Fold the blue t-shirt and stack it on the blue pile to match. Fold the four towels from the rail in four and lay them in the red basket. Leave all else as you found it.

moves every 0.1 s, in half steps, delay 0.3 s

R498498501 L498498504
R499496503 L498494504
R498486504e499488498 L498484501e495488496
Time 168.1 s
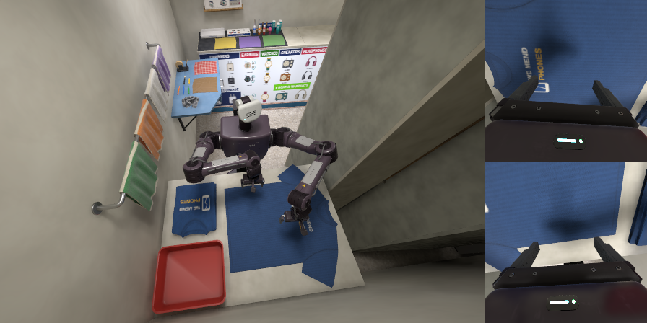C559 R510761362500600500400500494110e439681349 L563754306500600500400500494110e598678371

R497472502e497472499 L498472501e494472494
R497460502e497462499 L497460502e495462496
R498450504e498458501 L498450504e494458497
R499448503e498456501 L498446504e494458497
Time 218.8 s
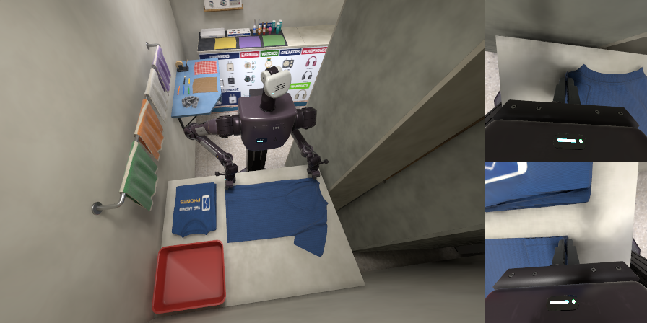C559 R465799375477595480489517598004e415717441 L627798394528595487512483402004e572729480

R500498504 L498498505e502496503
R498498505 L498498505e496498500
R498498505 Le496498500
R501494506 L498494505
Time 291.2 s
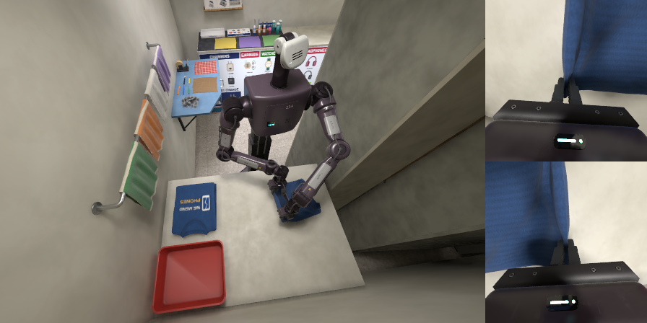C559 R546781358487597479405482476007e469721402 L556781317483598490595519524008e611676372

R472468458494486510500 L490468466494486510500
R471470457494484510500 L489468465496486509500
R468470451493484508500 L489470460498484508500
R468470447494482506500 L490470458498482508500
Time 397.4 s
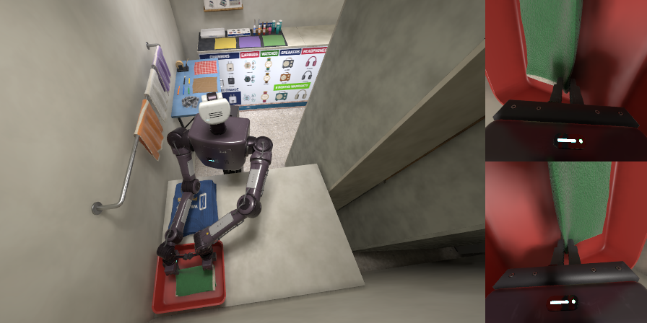C559 R402795245506590457510457410008e417745358 L449795251505590457490543590012e504696311

R498494522517500502500 L499496523518500504500
R499494523520500503500 L500494525522498502500
R498488524520500503500 L499488523520500503500
R498480522517500502535 L498480522517500502536
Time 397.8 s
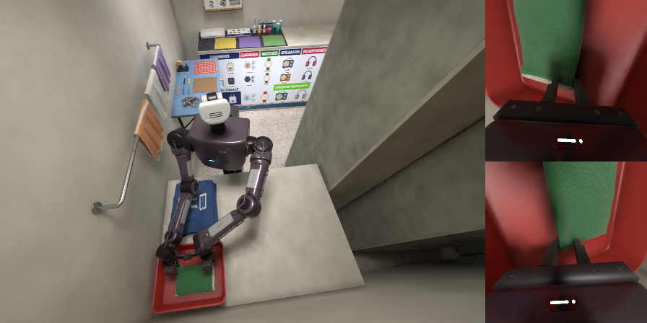C559 R401794248504594465511465407031e415744356 L448794253504594465490535593030e504696311

R501468513 L502468512
R500456504500500500500 L502458508500500500500
R501446502496500500500 L502450503496500500500
R502442503494500501500 L504448502495500498500
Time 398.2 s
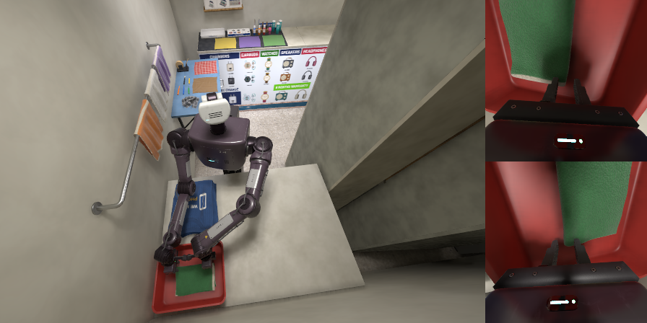C559 R401792252503598479511479403031e412742354 L448792258502598479489521597030e503695311

R501440502493500499500 L503442501493500499500e506466494
R501440502495500498500 L501440502493500499500e508462498
R501438502492502498500 L503440501493502499500
R503436501488504500500 L503440501490504499500
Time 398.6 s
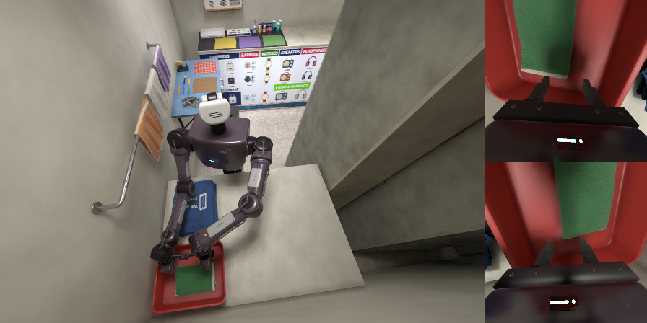C559 R401781253502597477511477403058e410743354 L448782258503597477489523597066e506689310

R509438504487508501500 L509438500486506499500
R515438506482512501500 L511436499482510501500
R521438509482512501500 L520438498482512501500
R529438511482512501500 L527440499482512501500
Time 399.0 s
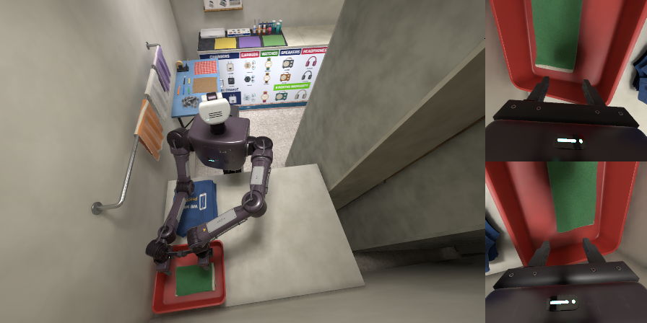C559 R401768252503595470510470405066e410743354 L448769258503596471490529595066e510681309

R536440514482512501500 L534440499482512501500
R541442516482512501500 L540442498482514501500e559466508
R547444517482512501500 L545444498482512501500e560464512
R549448521484512500500 L547446499484512500500e563474515
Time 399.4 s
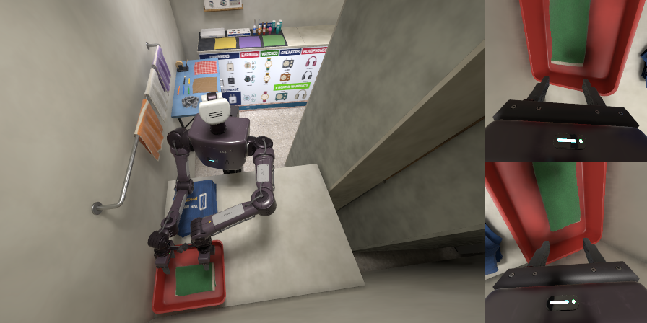C559 R405754254499591458501458409066e408745357 L452755257499591458498542591066e520673309

R552452523484510500500 L550450499484512500500
R554454522485510502500e464484486 L550454499484510500500
R554460522487510501500e465478478 L550458499485510502500
R550464523488508500500e472476479 L548462500487508501500
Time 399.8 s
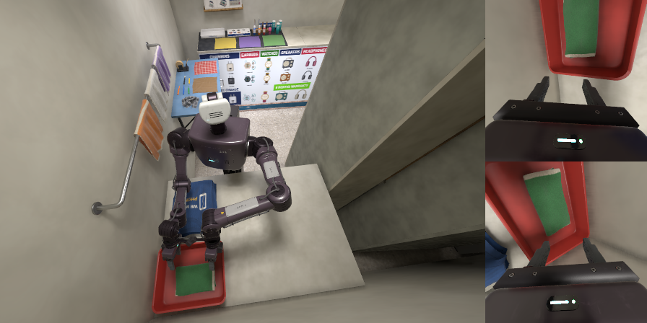C559 R415742258494584446493446416066e403746359 L461743256494584446506554584066e535666312

R547468522488506500500 L546466499488508500500
R540472519488506500500 L539472501491508500500
R523486512 L522482502494504501500
R507496505
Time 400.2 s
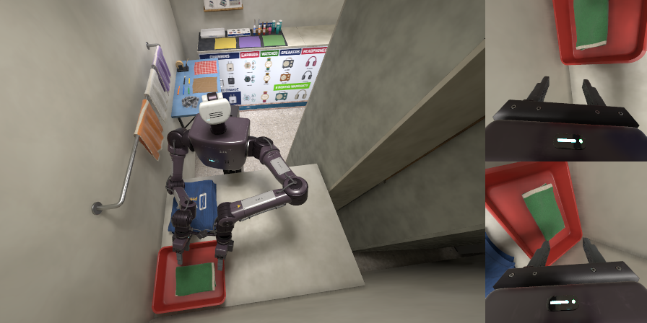C559 R427733262489578438488437423066e394742356 L473733256489577438512563576066e550663317

hold
R497498502
hold
hold
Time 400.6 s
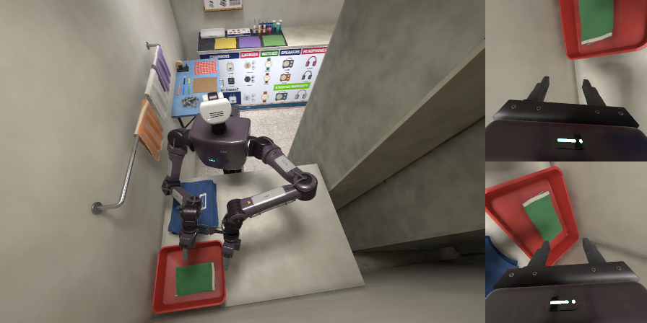C559 R433730264487574434486433427066e391738353 L478729256486574434514567573066e558663321

R500498504
R500498504
hold
hold
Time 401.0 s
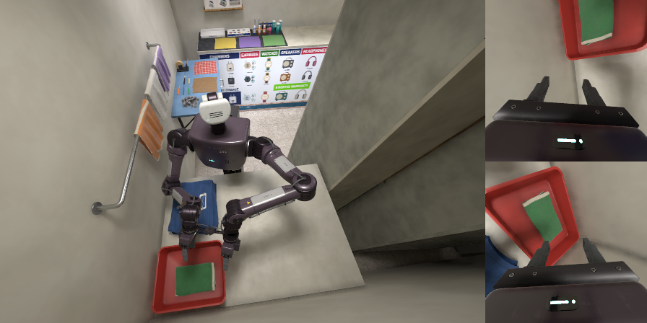C559 R433730264487574434486433427066e391738353 L478729255486574434514567573066e557663321

L498498504
B498501496
B495502489
R498496505 B491504480
B487506472
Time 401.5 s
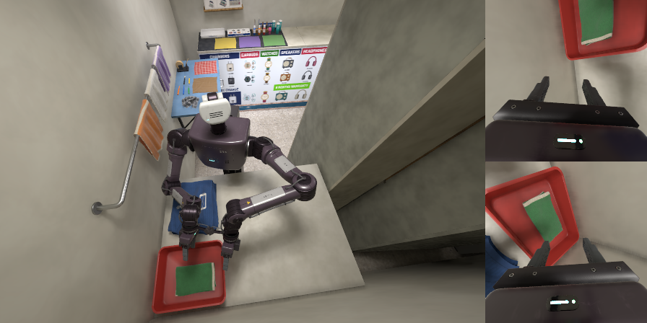C559 R433730265487574434486433427066e391738353 L478729256486574434514567573066e557663321

B483508465
B479509458
B476510451
B474512445
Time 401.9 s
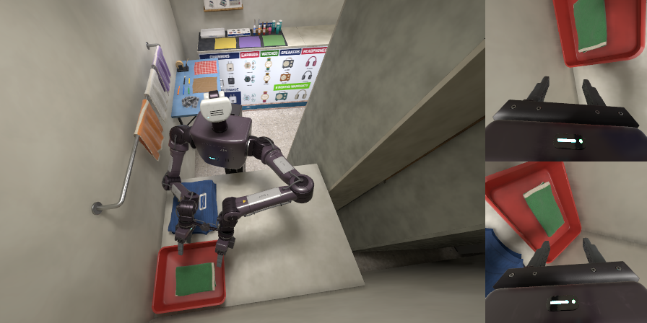C559 R426730272482574436481433428066e390738361 L470729259482574436520567572066e554663319

B472514440
B470515434
B467516429
B466517426
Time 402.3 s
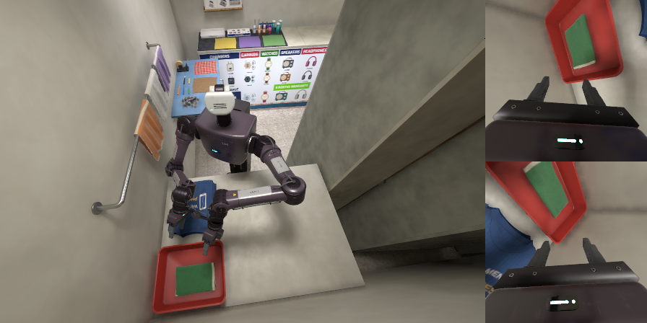C559 R411729290473574439470433432066e390738383 L453729271472574439531567568066e547663317

B464518423
B463518421
B463518420
B463519420
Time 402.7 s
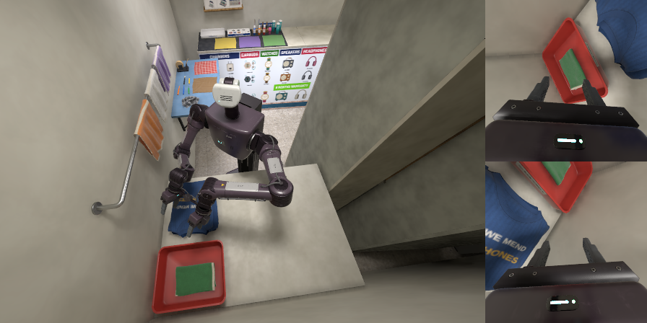C559 R396729319460574447455433441066e396738413 L433729291459574447545567559066e534663315

B463519420
B463518421
B464518422
B465518424
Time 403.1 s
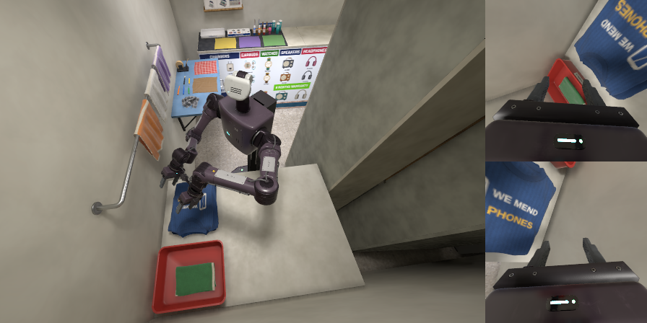C559 R388729354448574458442433454066e411738446 L416729319447574459558567546066e521663316

B467516428
B469515433
B471514438
B473513443
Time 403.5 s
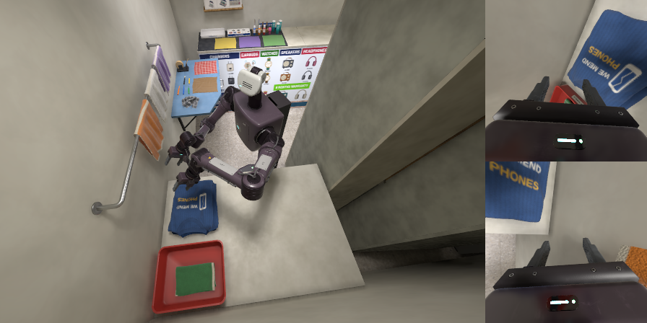C559 R388729389439574472433433469066e432738472 L407729348439574472567567531066e508663320

B476511449
B479510455
B482508462
B486506470
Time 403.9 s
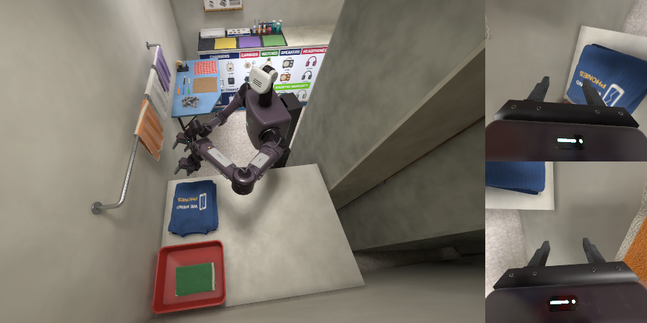C559 R394729416435574484428433482066e454738490 L405729371435574484572567518066e498663326

B490504478
B493503486
B497502494
hold
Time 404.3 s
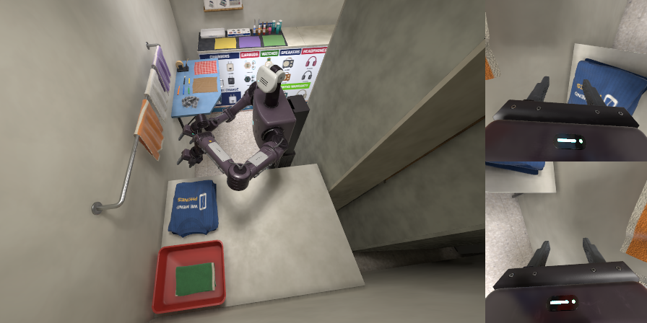C559 R400729431434574491426433490066e469738499 L406729385434574492574567510066e493663331

hold
hold
hold
hold
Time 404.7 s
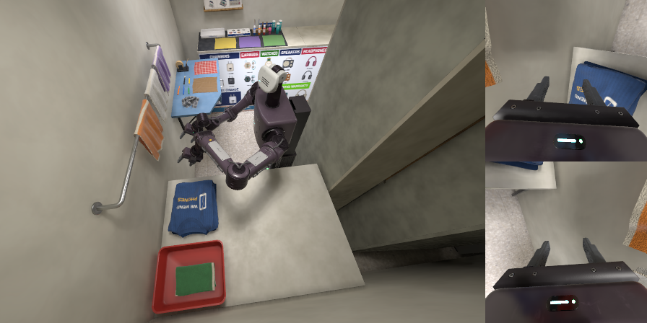C559 R401729433434574492426433491066e473738500 L406729387434574493574567509066e492663332

R504496502 L504496502
R503490501e502492495 L503490501e497492502
R501478502e502480495 L501478502e497480502
R501466502e502468495 L501466502e497468502
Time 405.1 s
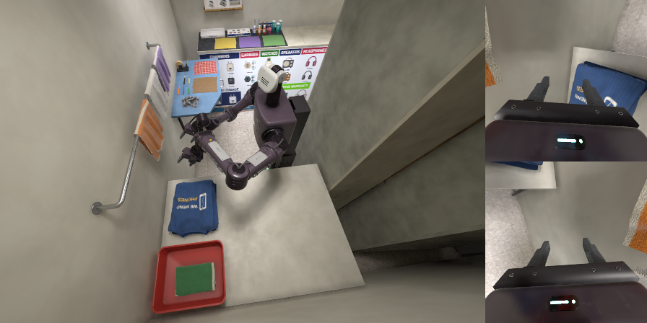C559 R401729433434574492426433491066e472738500 L406729387433574493574567509066e492663332

R504456502e501462493 L504456502e497462502
R504448502e498458492 L504446502e499458503
R503452501e498460492 L503452501e497460502
R503456501e501460493 L501456502e497462502
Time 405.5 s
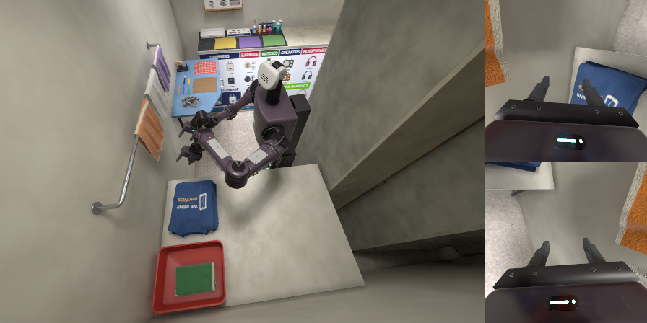C559 R401724433434574492426433491066e472734500 L406724387433574493574567509066e492658332

R503458501e502460495 L501458502e497462502
R501458502e502460495 L501456502e497460502
R502458503e502462495 L504458502e497460502
R504460502e502464496 L504460502e497462502
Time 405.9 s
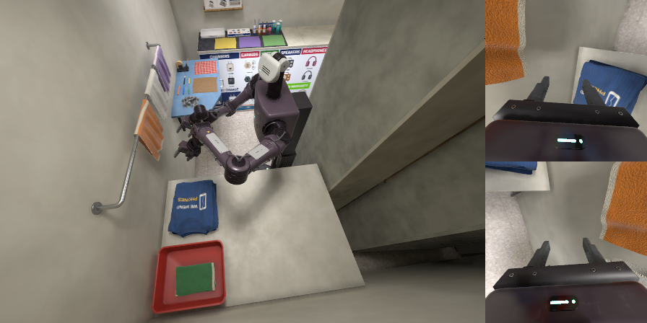C559 R401714433434574492426433491066e472724500 L406714387433574493574567509066e493649332

R504460502e502464496 L504460502e497464502
R504460502e502462495 L501460502e497462502
R503460501e502462495 L501460502e497462502
R501460502e502462495 L504458502e497462502
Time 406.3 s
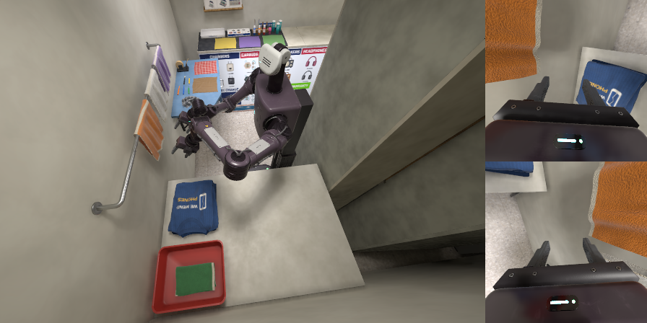C559 R401704433434574492426433491066e472715500 L406704387433574493574567509066e493640332

R501458502e502462495 L504458502e497462502
R504458502e502462495 L503458501e497462502
R504460502e502462495 L503460501e497462502
R504468502e505464497 L504466502e495464503
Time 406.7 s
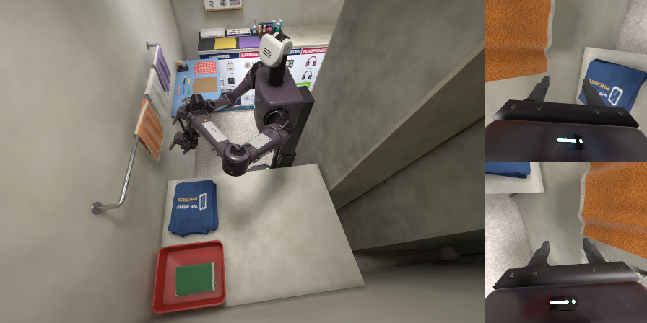C559 R401696433434574492426433491066e472706500 L406696387433574493574567509066e493631332

R503478501e507472496 L502476503e495472503
R501488502
R501496502
hold
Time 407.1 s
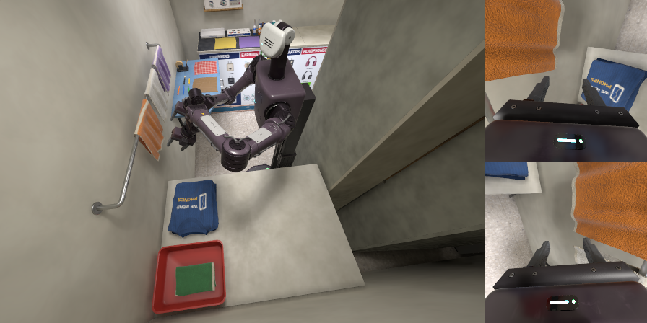C559 R401688433434574492426433491066e472698500 L406687387433574493574567509066e493622332

hold
R504496502
R504492502500500500496 L504492502500500500496
R501468506500500504500 L503468505500500504500
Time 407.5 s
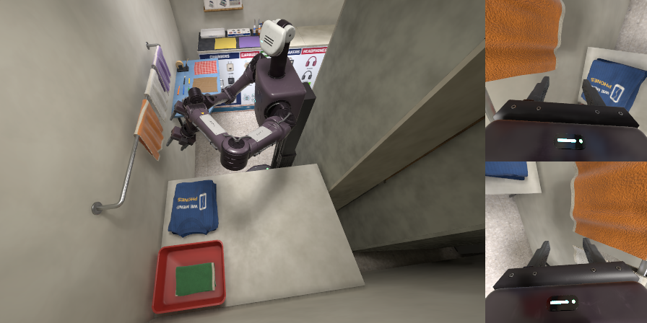C559 R401687433434574492426433491066e473696500 L406687387433574493574567509066e492621332

R500438512499500510500 L499438507499500510500
R499416514498500513500 L497416511498500513500
R494408515497500515500 L495408512496500514500e506466510
R490408515497500515500 L491406512497500515500e507466512
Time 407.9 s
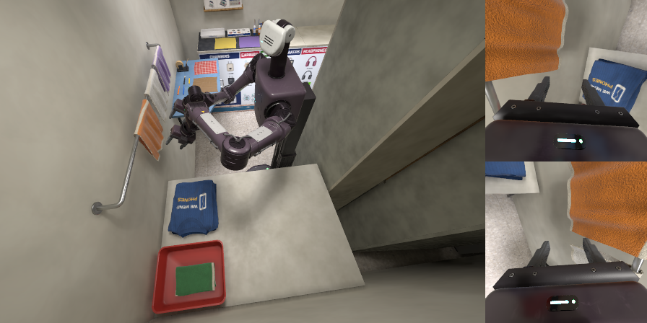C559 R401683433432573492428431491066e471695500 L406683388432573493572569509062e493620331

R487412514498500517500 L487410510498500517500e506472510
R484420509497500520500 L484422509497500520500
R481430506497502520500 L481430506497498520500
R478446506497502520500 L479446503497498520500
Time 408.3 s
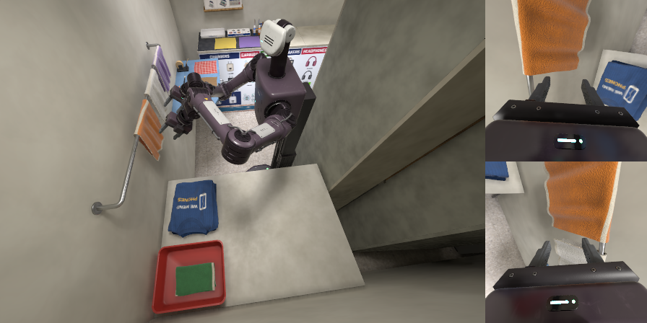C559 R399663436424565491436424492062e466688501 L404663390424565492564576507062e495613333

R475462505497500520500 L476462502497500520500
R471480502497500515500 L471480502497500515500
R466494501499500510500 L465494499499500510500
R455506498 L455506498
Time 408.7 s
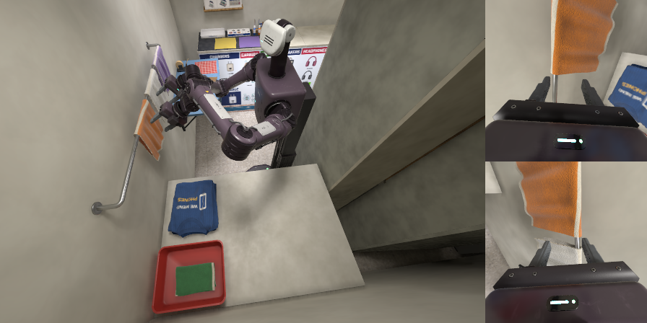C559 R394650437416554491446416494062e462683501 L400650390416554490553584507062e496609334

R447514496 L447514496e478510515
R448520493 L449522495e479510516
R456522495 L456520495
R476512498 L476512498
